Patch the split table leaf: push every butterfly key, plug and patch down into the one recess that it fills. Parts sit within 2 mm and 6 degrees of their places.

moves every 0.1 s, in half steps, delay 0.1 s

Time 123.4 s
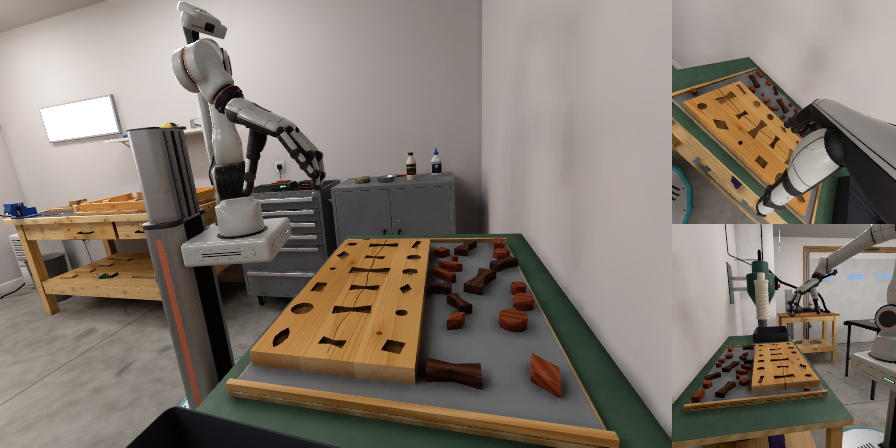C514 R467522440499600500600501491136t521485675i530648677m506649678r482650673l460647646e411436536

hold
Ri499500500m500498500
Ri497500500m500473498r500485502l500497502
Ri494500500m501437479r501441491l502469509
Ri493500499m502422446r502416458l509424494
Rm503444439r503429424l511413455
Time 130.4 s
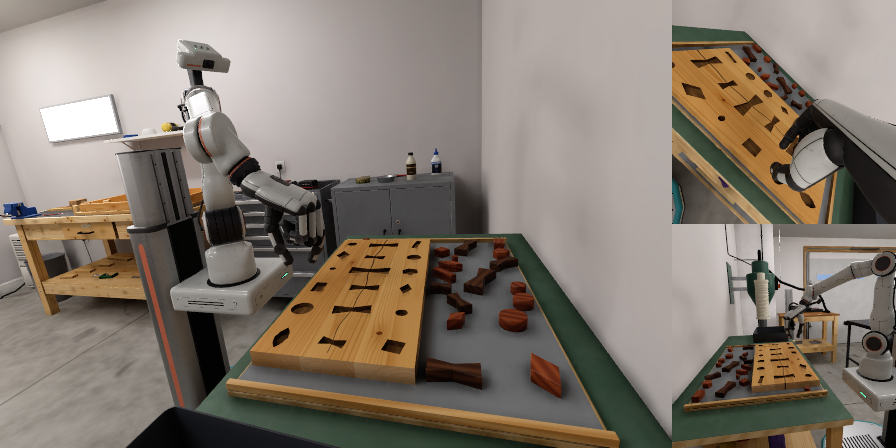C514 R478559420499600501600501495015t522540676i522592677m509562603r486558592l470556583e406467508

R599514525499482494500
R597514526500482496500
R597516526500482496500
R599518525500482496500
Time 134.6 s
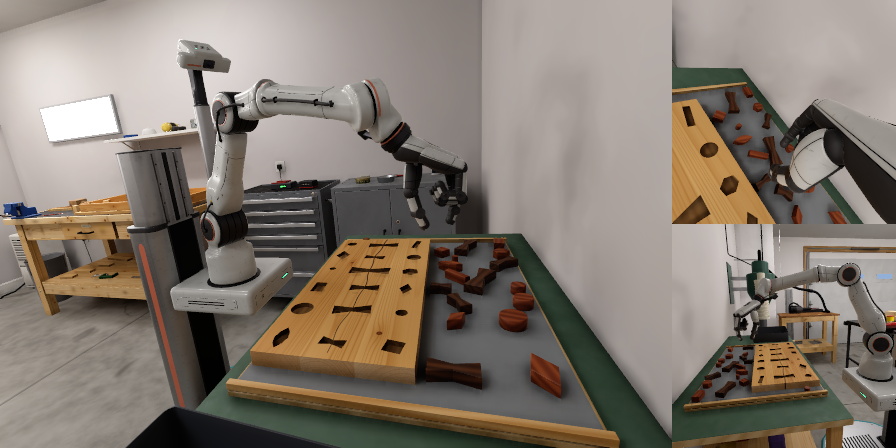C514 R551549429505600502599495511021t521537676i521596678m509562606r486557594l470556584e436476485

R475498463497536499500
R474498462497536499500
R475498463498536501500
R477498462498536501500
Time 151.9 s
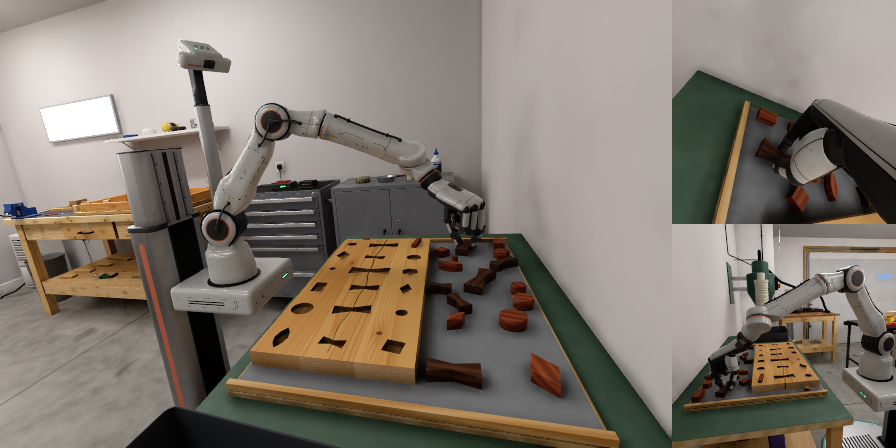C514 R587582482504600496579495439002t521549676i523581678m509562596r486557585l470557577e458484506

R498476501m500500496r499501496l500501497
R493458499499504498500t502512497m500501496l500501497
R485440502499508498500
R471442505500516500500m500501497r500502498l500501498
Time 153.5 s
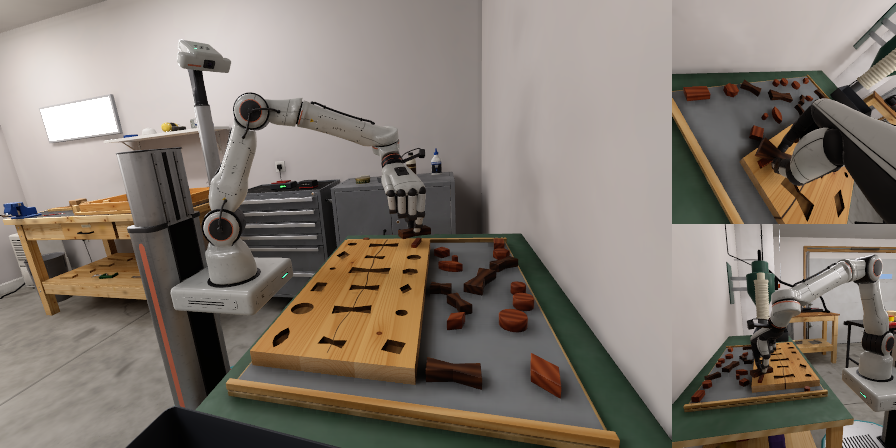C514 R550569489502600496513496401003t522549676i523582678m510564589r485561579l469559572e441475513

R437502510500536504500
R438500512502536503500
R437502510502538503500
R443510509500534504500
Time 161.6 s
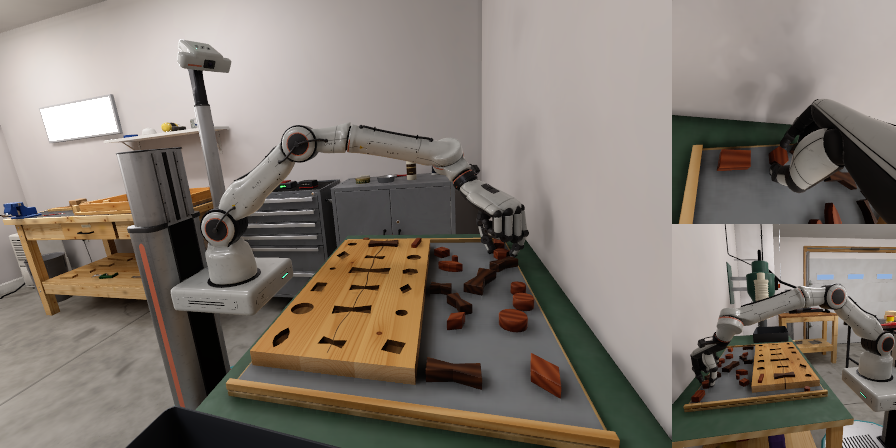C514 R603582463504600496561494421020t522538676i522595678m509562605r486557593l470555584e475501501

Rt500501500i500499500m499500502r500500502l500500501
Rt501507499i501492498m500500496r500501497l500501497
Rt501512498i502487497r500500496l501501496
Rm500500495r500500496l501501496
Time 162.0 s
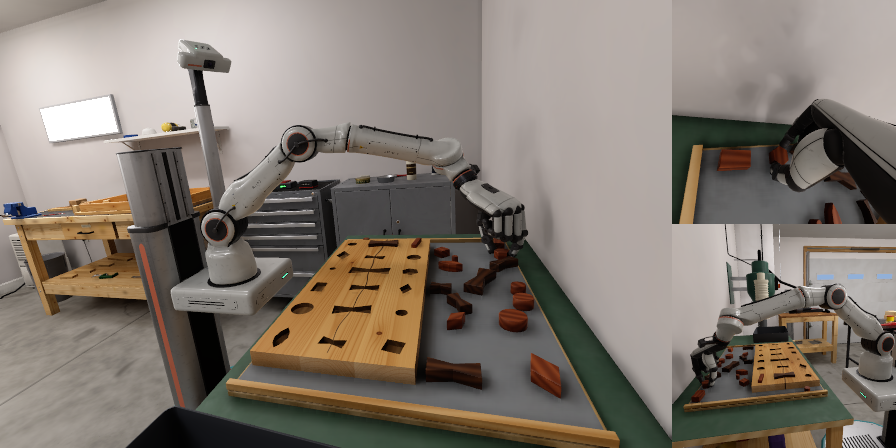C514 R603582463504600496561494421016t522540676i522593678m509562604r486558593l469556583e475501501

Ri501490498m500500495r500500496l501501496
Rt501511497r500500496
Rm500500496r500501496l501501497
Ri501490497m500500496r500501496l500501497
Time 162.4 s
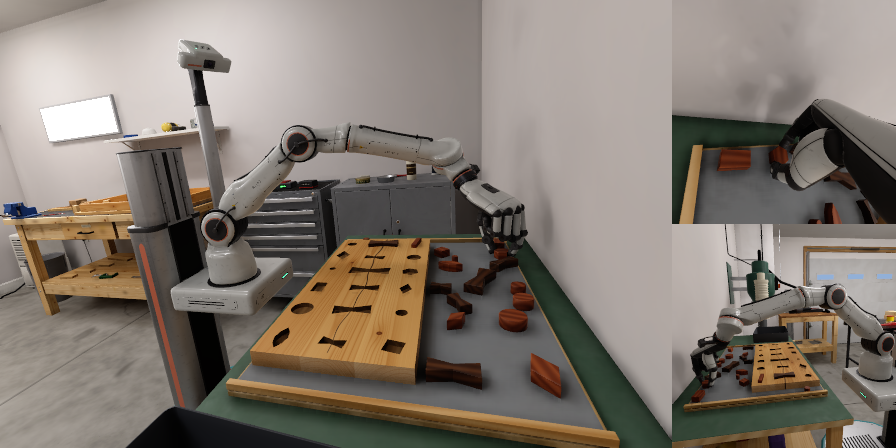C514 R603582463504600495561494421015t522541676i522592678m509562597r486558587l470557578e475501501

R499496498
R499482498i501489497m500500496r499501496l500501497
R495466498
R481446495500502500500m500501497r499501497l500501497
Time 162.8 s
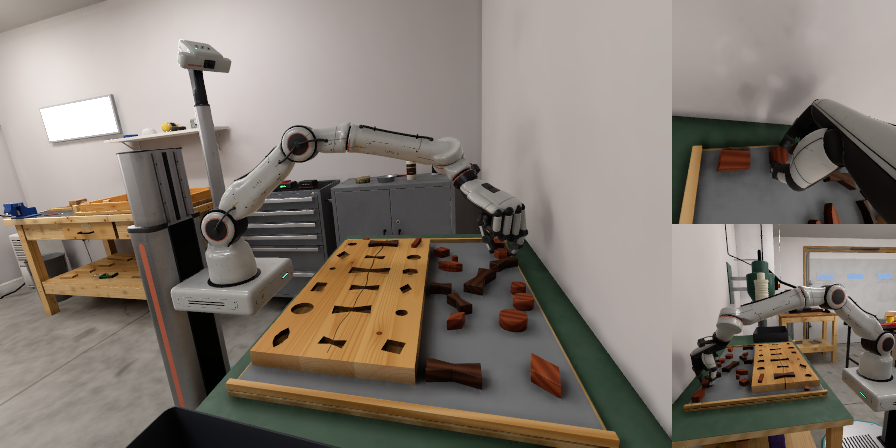C514 R604581463504600495561494421015t522541676i522592678m509562593r486559583l470558575e475501501

R461438487500504500500
R434452475500506500500m500502498r500502498
R408474466500510500500
R397492463501512502500
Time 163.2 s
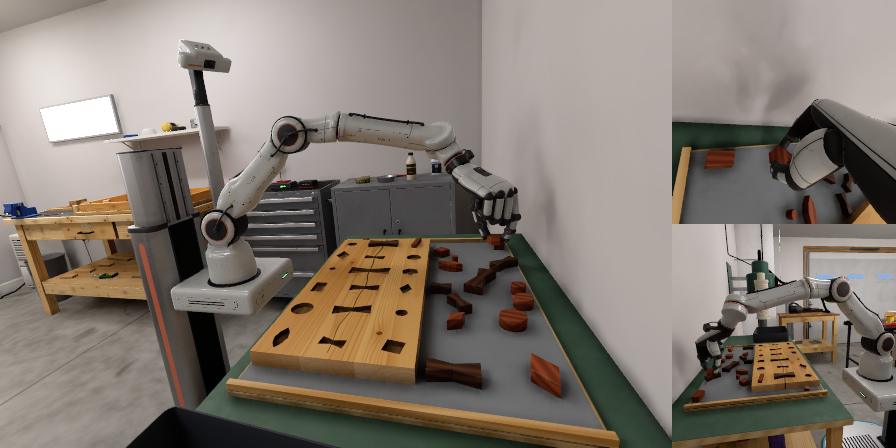C514 R596570460504600495559493420015t522541676i522592677m509563590r486559580l469559572e467492501

R395496462501512502500
R395500462501512502500
R395500462501512502500
R395500462500512504500
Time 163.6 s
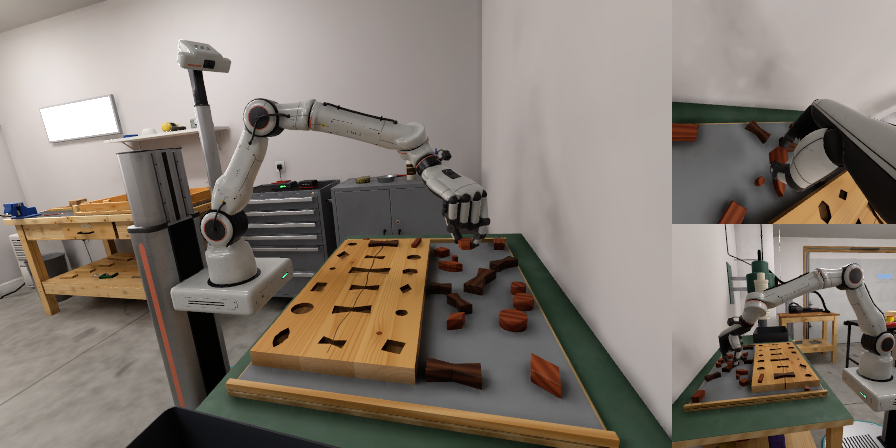C514 R576569453505600495553493415016t522541676i522592677m509564589r486561579l469559572e450479500

R395500462500512504500
R397500463501512502500
R400504464501512502500
R415512470499510503500
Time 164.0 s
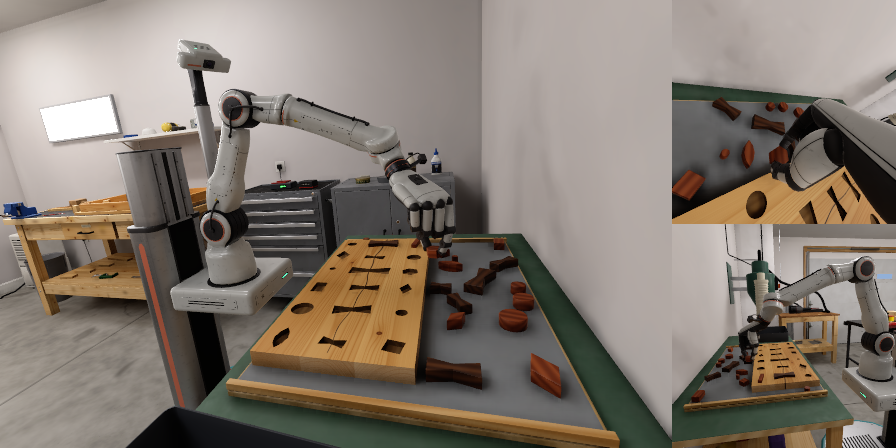C514 R551569445505600496545494411016t522541676i522592677m509564589r486561579l469559572e434472501

R437522478500508504500
R466522489
R488518495499502503500
R497508499
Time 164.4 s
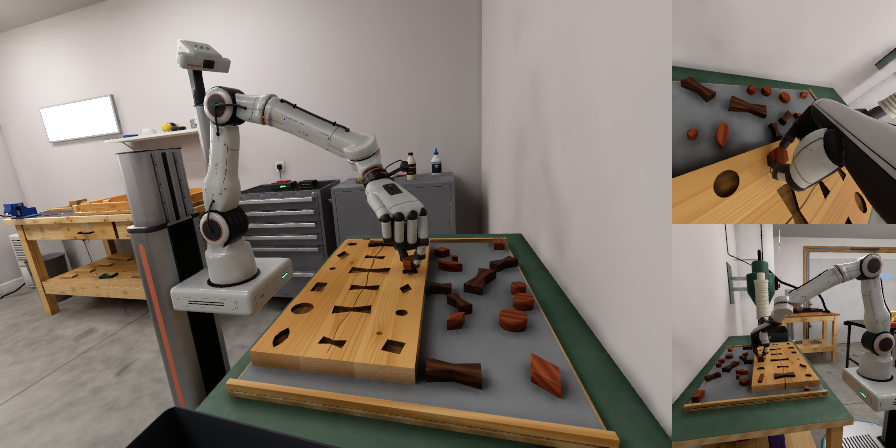C514 R537573440504600496540495408016t522541676i522592677m509564589r486561579l469559572e427470502

hold
hold
hold
hold
R500502500
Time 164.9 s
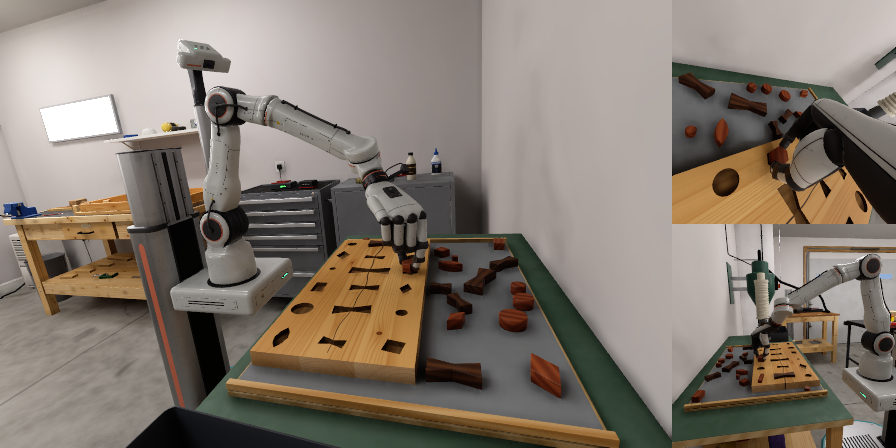C514 R537574439503600495539494408016t522541676i522592677m509564589r486561579l469559572e427470502

R500504500501500502500
R499504498
R497504499
R498506501
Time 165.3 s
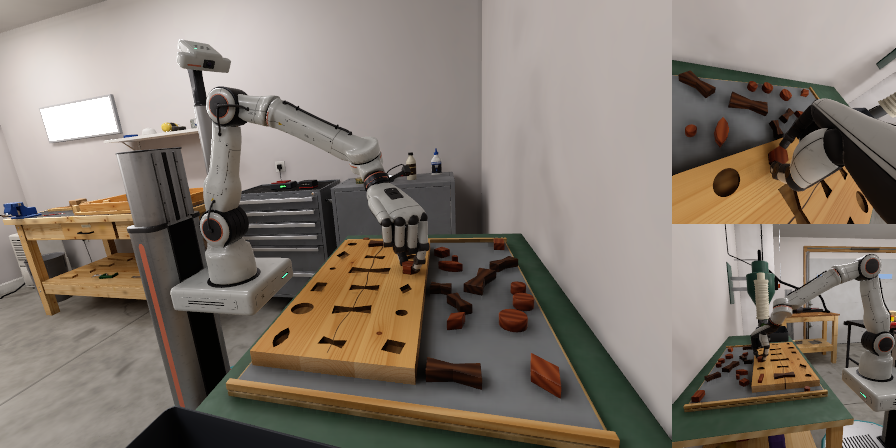C514 R537575439502600496539495408016t522541676i522592677m509564589r486561579l469559572e428470501

R498506501
hold
R497500499
hold
hold
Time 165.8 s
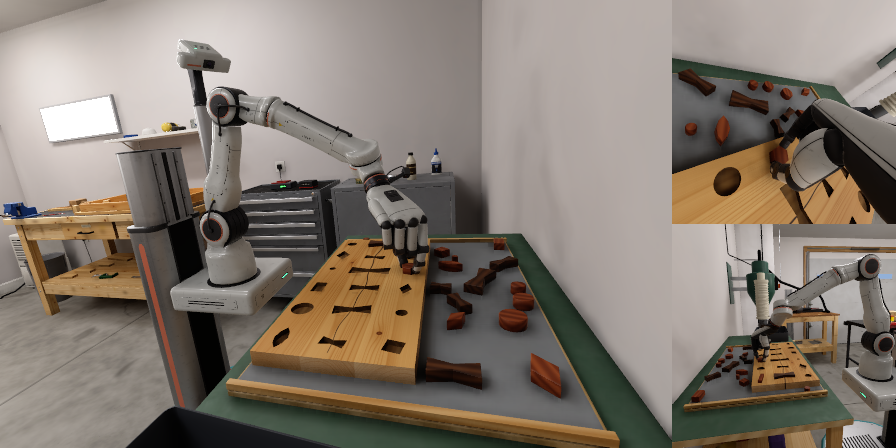C514 R537576439502600496539495408016t522541676i522592677m509564589r486561579l469559572e429471501

Rt499511498
hold
hold
Rt500505499i501495499
Rt501500500i500499500
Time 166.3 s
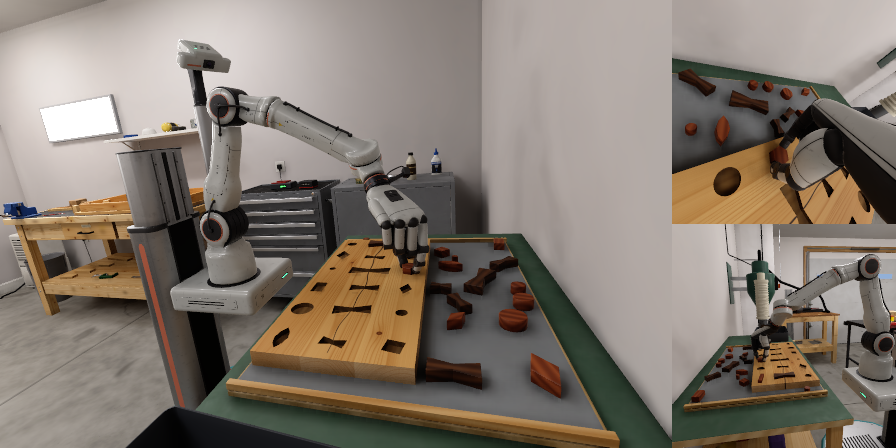C514 R537576439502600496539495408016t522541676i522592678m509564589r486561579l469559572e429471501

Rt500499500i500501500
Rt500498500i500501500
Rt500497500i500502500
hold
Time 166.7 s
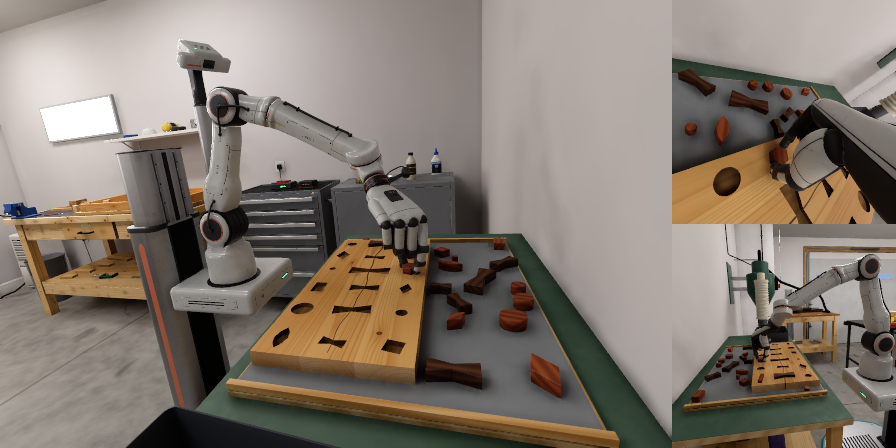C514 R537576439502600496539495408018t522540676i522594678m509564589r486561579l469559572e429471501

hold
hold
R498494501t500496500i500501500
R498486501
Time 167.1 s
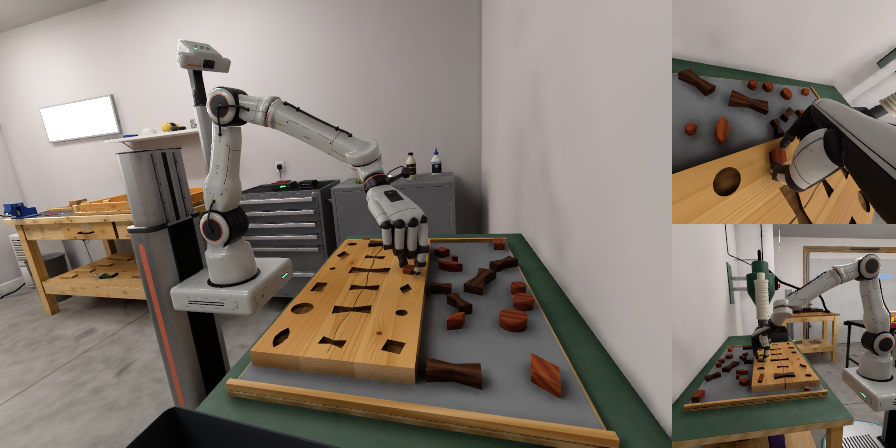C514 R537576439502600496539495408019t522539676i522595678m509564589r486561579l469559572e429471501

R497478506502498499500t500497500i500501500m500499503r500499502l500499502
R493476516505500502500i500502500m500499508r500499505l500498505
R489484525509500504500m500499508r501498505
R487496530510500506500m499501507r500498509l501498507
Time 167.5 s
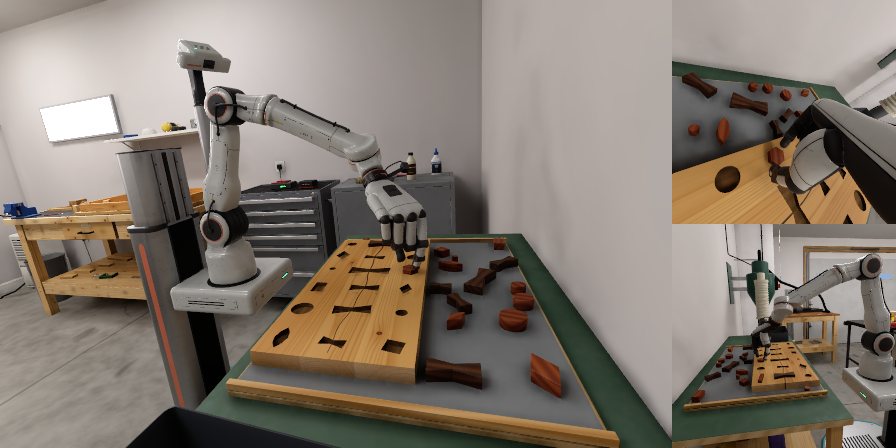C514 R536573441502600497540497408023t522535676i522596678m509563593r486559582l469558574e426470502

R489506525510500506500i500501500m499501505r500499506l501500505
R492510514m500500503r499500505l500501504
R496510505m500500503r500500503l500500502
Rm500500503r500500503l500500502
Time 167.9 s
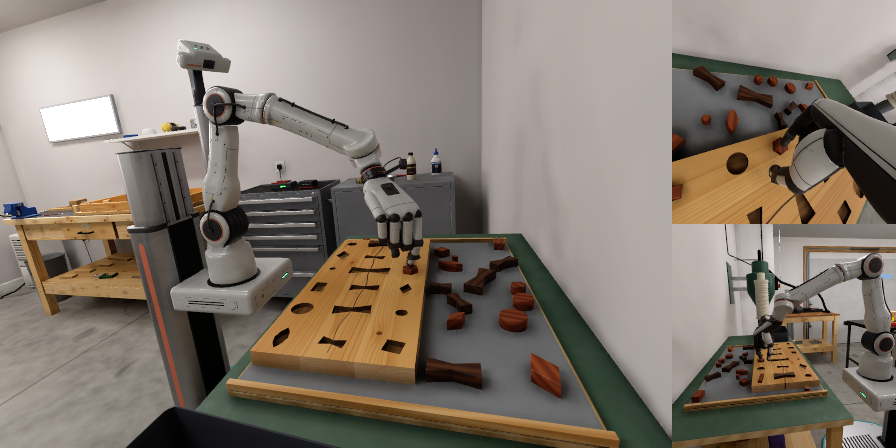C514 R534574446498600503540504408025t522535676i522599678m509563600r486558590l469557581e426470502

Ri499499500m500500503
Rr500499502l501499501
Rm500499502l501499501
Rm500499502
Rl500499501
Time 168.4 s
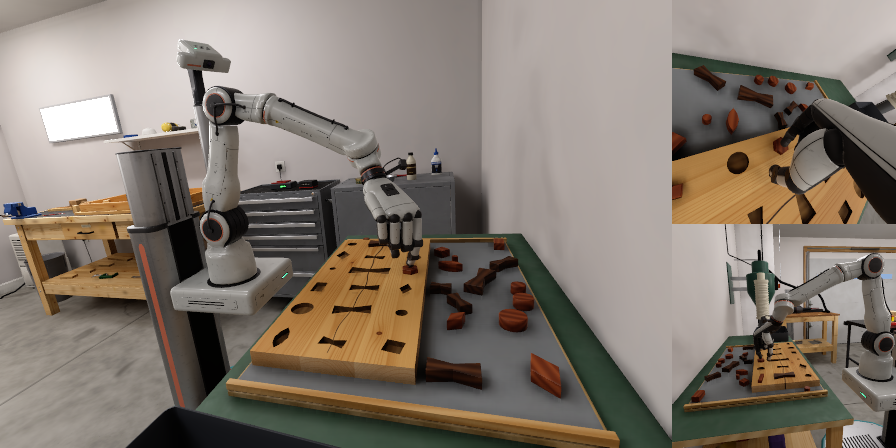C514 R534574446499600503540503408025t522535676i521599678m509563603r486557593l469556583e425470502

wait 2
R501494497t500497500i500502500
R508482489
R527478471i500502500
R545480454497500499500
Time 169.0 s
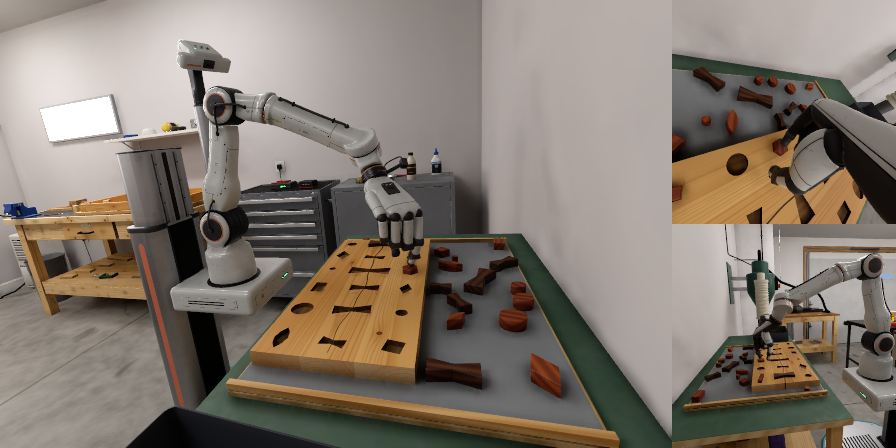C514 R535572446498600503540504408027t522533676i521600678m509562605r486557594l469555584e426470502

R558490443
R565496439496500497500
R568498433495502496500
R570498432494502497500
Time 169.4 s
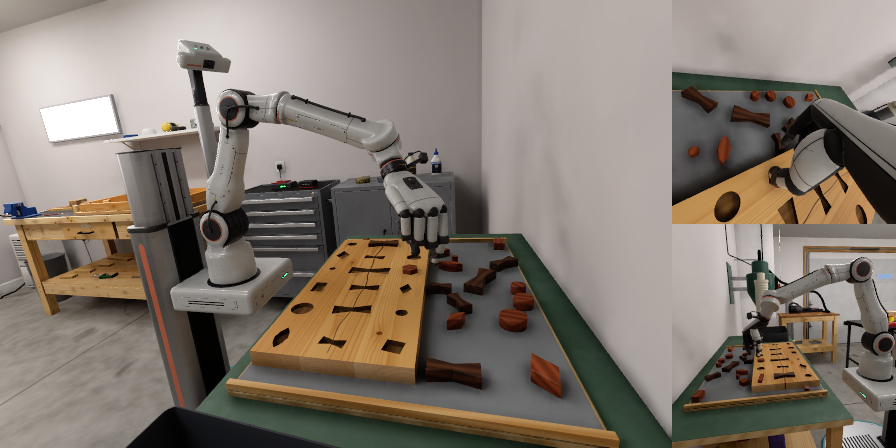C514 R547570434498600502540503408028t521532676i521601678m509562605r486557594l469555584e438474497

R569498434494500497500
R568498433
R568496433494500494500
R570498432494500494500
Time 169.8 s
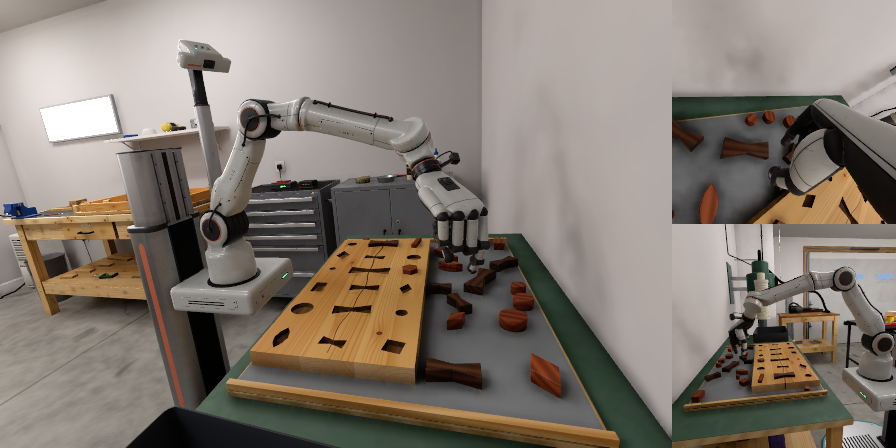C514 R563570419498600500539501408028t521532676i521601678m509562605r486557594l469555584e453483488

R569500434493500495500
R567504435
R555514447495500496500
R539524460495500496500
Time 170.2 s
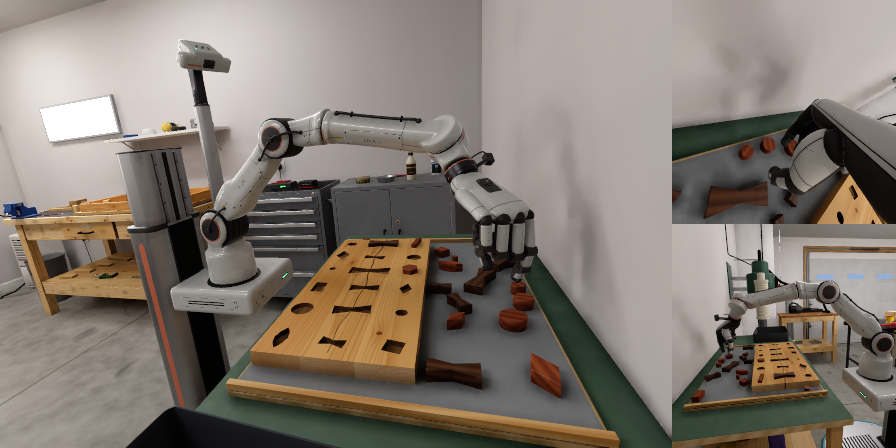C514 R576570407500600497539498408028t521532676i521601678m509562605r486557594l469555584e467498480

R521522479
R508516493
hold
hold
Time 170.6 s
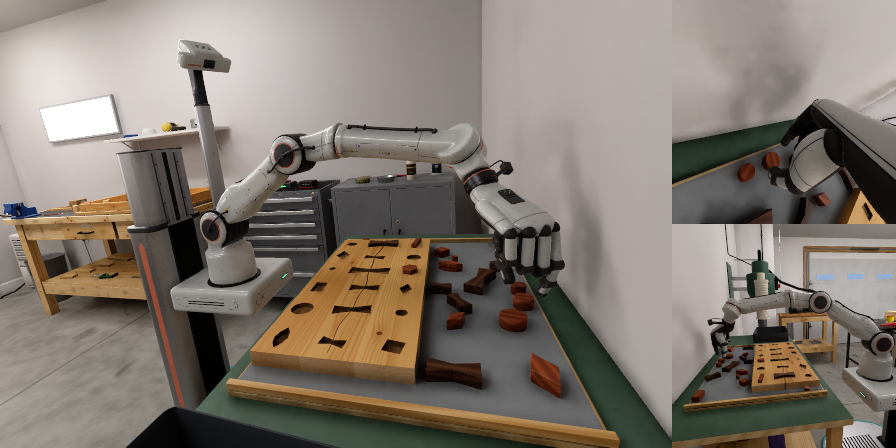C514 R584575399501600496539496408028t522532676i521601678m509562605r486557594l469555584e472506476

R498498501
hold
hold
hold
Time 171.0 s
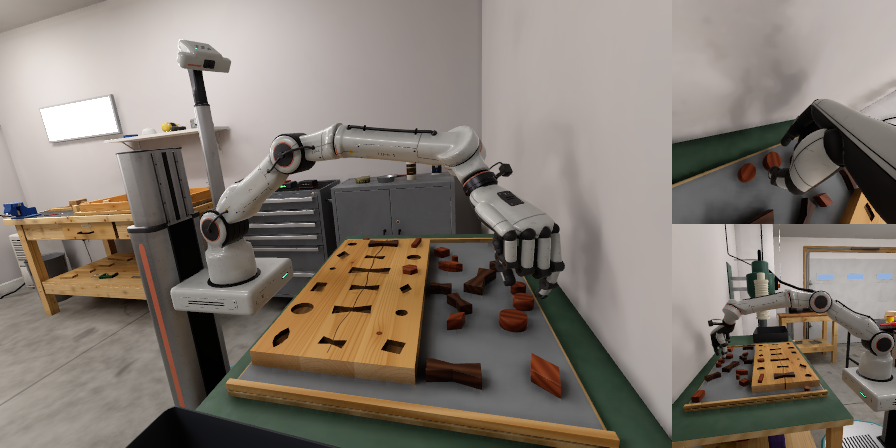C514 R584576399501600495539495408028t522532676i521601678m509562605r486557594l469555584e472506477

R499516503t500502500i500498500l501500500
R499532503t500505499i500494499m500500498r500501497l501501498
R497534502t500499500i499500500m500500501r500501500l501500500
R497520502t500503500i500497500m499500500r500500499
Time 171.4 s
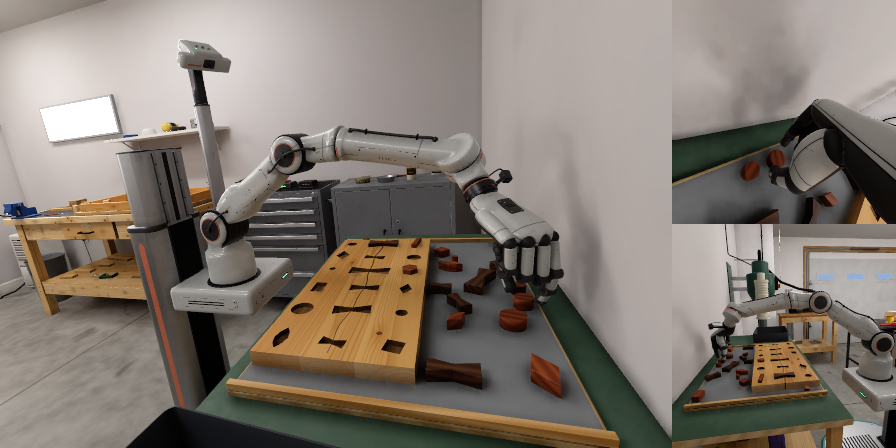C514 R584581399501600495539495408024t522535676i521597678m509562604r486557592l470556583e472506477

R498508501t500499501i500500501m500500502r500500502
R498502501t500501500i501497499m500501500r499500500
Rt500506499i501492498m500500497r500500498l500501498
Rt500502500i500497500m500501500r499500500l500500501
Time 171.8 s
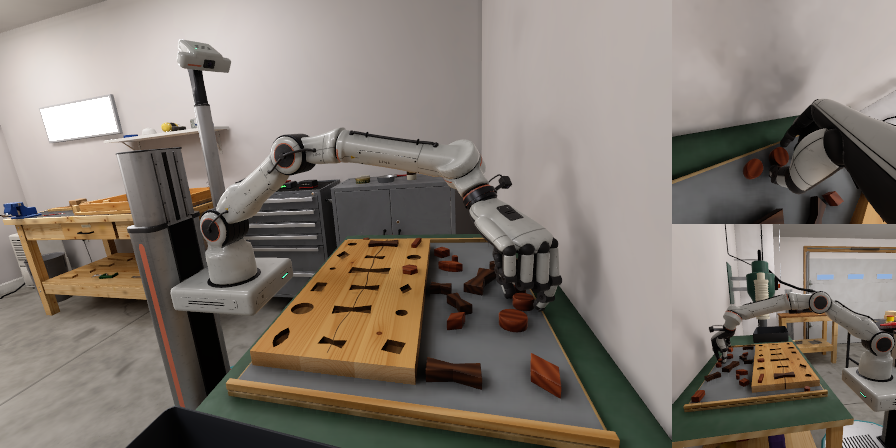C514 R584583400501600495539495408023t522535676i522597678m509562605r486557593l470555584e472507477

Rt500503501i499499501m500500501r500500501l500500501
Rt500499501i499503501
Rt500506499i500495499m500500499r500500498l500500498
Rt500512497i501488497m500500495r500500496l501500496
Rt500505500i500496500m500500501r500500501l501500500
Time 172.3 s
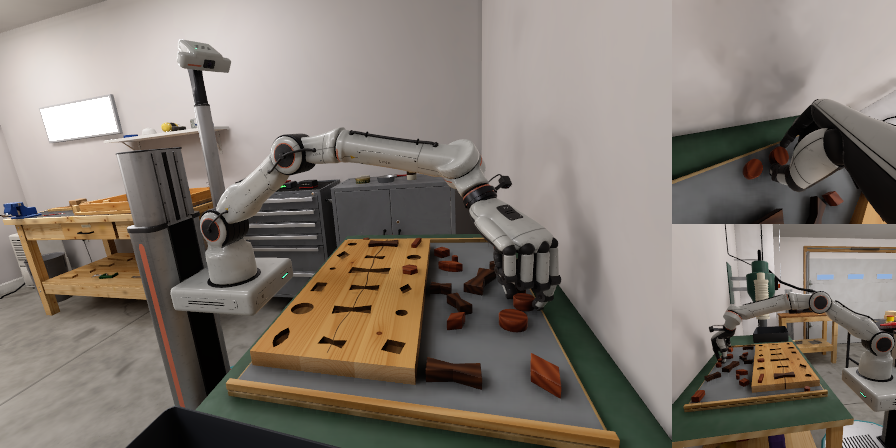C514 R584583399501600495539495408019t522538677i522595678m509562605r486557593l470556584e472506477

Rt500502500i500499500m499500502r500500502
Rt501507499i501494499m499500500r500501499l500501500
Rt501511497i501489497m500500495r500500496l501500496
Rr500500496l501500496
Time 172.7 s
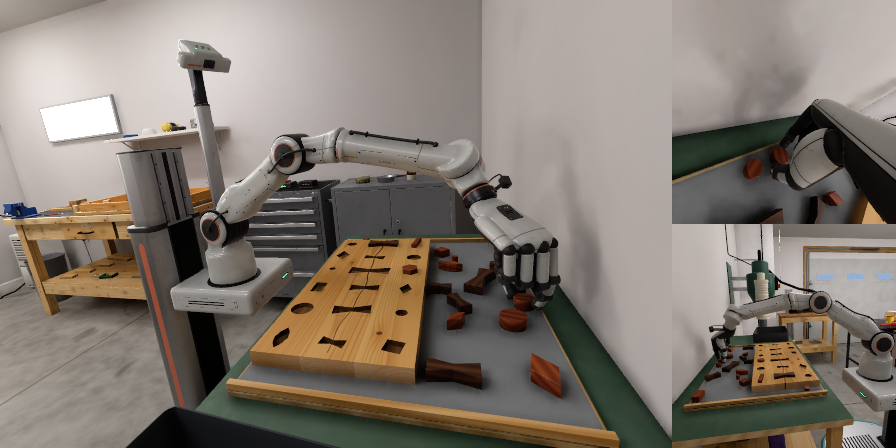C514 R584583399502600495539495408016t521540677i522594678m509562604r486557593l470556584e472506477

Rt501512497i501487497m500500495r500500496l501501496
Rm500500496r500500496l501501496
Ri502488497m500500496r500501496
Rm500500496r500501496l500501497
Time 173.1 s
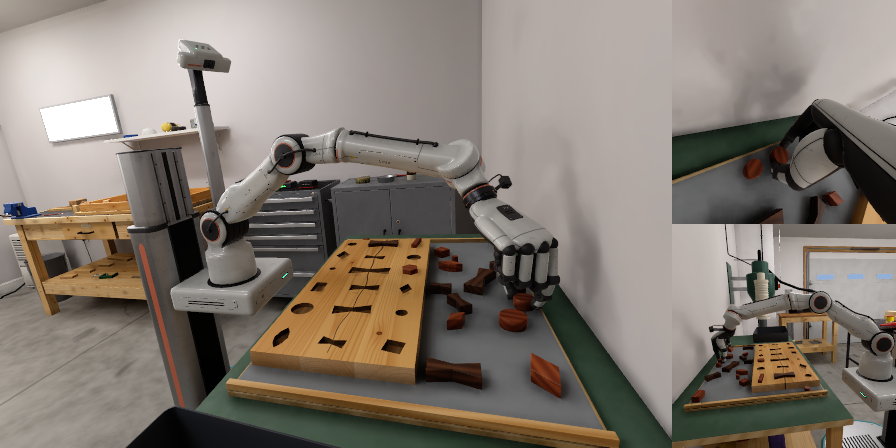C514 R584583399501600495539495408015t521541676i521592678m509562598r486557587l470557578e472506477

Rm500500496r500501496l500501497
R498496501m500500496r499501496l500501497
R498484501m500501496r499501497l500501497
R497468502
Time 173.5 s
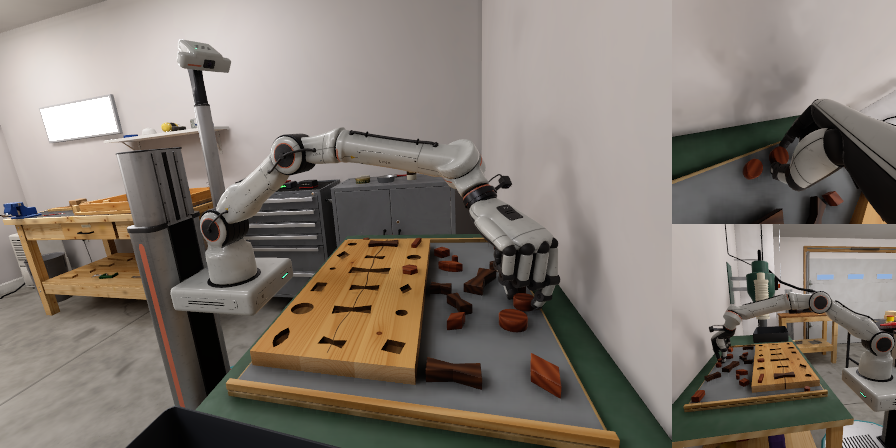C514 R584583399501600495539495408015t521540676i522592678m509562593r486558582l470558574e472506477

R491448512m500502498r500502498l500501499
R482438526
R468446550
R455468571r499502499
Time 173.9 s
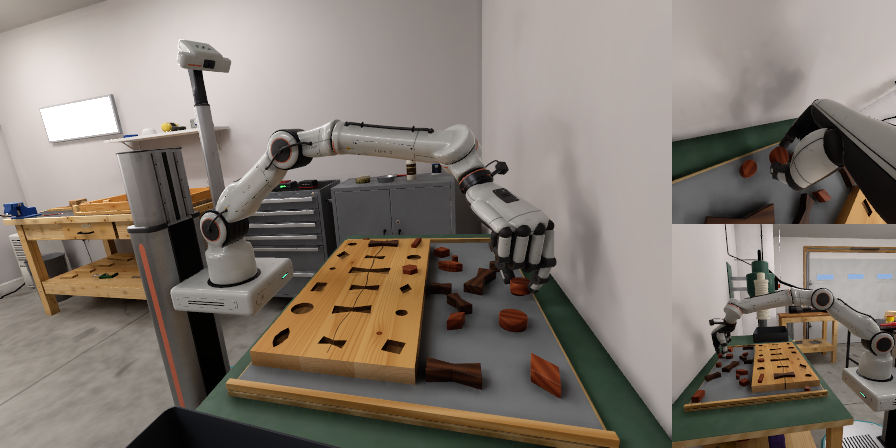C514 R582573402502600495539495408016t521540676i522592678m509564589r486560580l469559572e470502479

R448486584
R445496586
R445500586
R445500586
